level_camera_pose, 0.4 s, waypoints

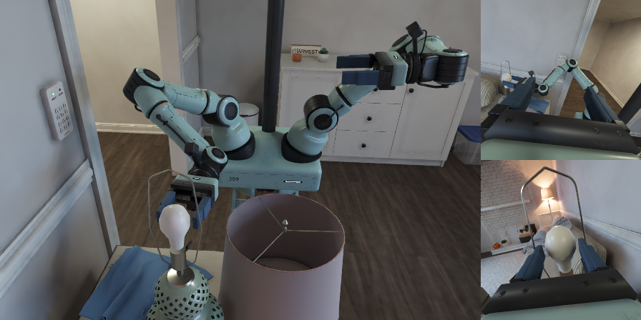R -118 459 565, -23 0 -97, -97 -1 23, 65. L 240 225 808, -99 7 11, 11 -6 99, 94. Camera 1511, 1 50 87, 100 -1 0
R471615391477500403403499523065 L560556452401507511511494599094

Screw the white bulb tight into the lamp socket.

R468615394520500402402501480065
